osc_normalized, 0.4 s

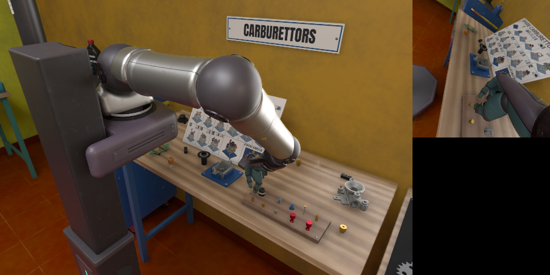R 321 -230 72, 0 0 -100, 49 87 0, 6, tips 15 32 124, 16 62 125, 6 44 74, -10 40 66, -22 39 60. Base. Camera -316 -592 657, 66 58 -48, 65 -76 -2

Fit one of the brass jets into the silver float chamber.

[-0.005, -0.003, -0.021, 0.006, -0.003, -0.019, 0.86, 0.000, 0.000, 0.000, 0.000, 0.000, 0.000, 0.000, 0.000, 0.000, 0.000, 0.000, 0.000, 0.000, 0.000, 0.000, 0.000, 0.000, 0.000]
